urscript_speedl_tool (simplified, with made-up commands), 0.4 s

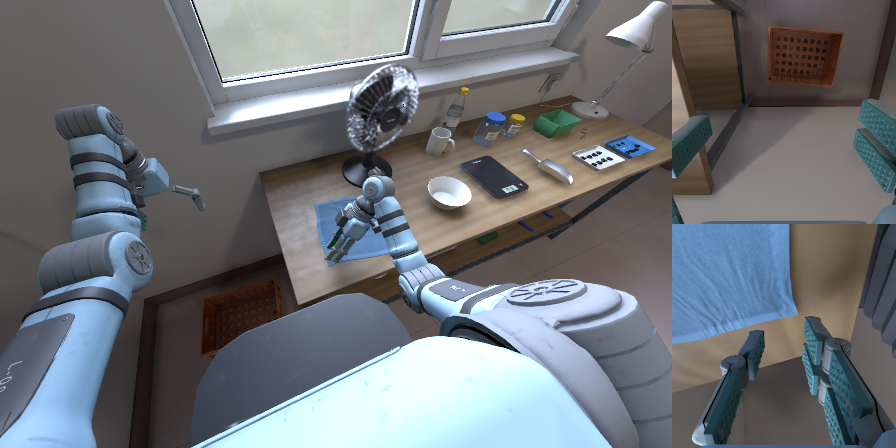R -9 574 330, -48 84 -23, 14 -19 -97, 36. L -396 430 342, 0 100 0, -93 0 -37, 120. Camera 630, 0 80 59, 100 0 0

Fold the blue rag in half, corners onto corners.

right: speedl(in_tool([0.028, 0.012, 0.049, 0.00, 0.00, 0.00]), a=5)
right: rq_move(179)
left: speedl(in_tool([0.000, 0.000, 0.000, 0.00, 0.00, 0.00]), a=5)
left: rq_move(0)
